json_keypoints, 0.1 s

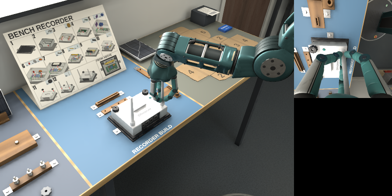R 478 134 894, -6 0 -100, -89 44 5, 6, tips 0 -10 152, 11 6 152, -9 5 152. Base. Camera -2 643 1486, 56 -51 -65, -67 -74 1
{"arm": {"points": [485.1, 134.8, 1013.5, 489.8, 128.5, 893.1, 466.9, 139.9, 894.3], "thumb": [0.0, -10.0, 152.1], "index": [10.7, 6.2, 151.9], "middle": [-9.5, 5.5, 152.2]}, "base": [0.0, 0.0, 0.000]}

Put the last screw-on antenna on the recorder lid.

{"arm": {"points": [483.1, 136.0, 1011.6, 487.4, 132.6, 891.4, 467.7, 136.0, 892.2], "thumb": [0.0, 2.2, 145.9], "index": [-3.3, -5.8, 141.9], "middle": [5.5, -5.5, 142.2]}, "base": [0.2, 0.0, 0.000]}
